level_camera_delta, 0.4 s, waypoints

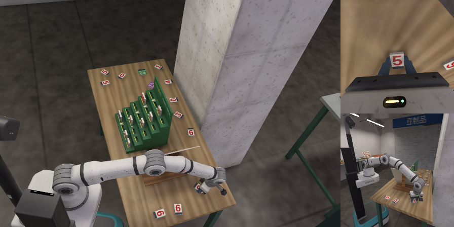R 348 1555 766, -21 97 15, -57 0 -82, 37. Base. Camera 1572, 9 77 64, 99 -11 0

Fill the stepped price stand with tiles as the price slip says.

R498467500497501497463
